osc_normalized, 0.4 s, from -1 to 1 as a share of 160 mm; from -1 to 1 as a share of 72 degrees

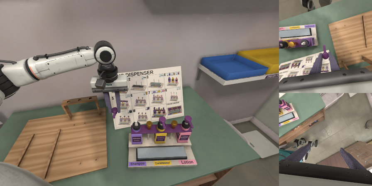R 297 -412 387, 0 0 -100, 0 -100 0, 128. L 440 304 194, 0 1 -100, -52 85 1, 26. Base. Head 26 38. Camera 148 38 585, 71 34 -62, 44 -90 0

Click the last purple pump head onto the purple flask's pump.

[0.000, 0.000, 0.000, 0.000, 0.000, 0.000, -1.00, -0.017, -0.551, 0.120, -0.001, 0.000, -0.043, 0.81, 0.000, 0.000, 0.000, 0.000, 0.000]
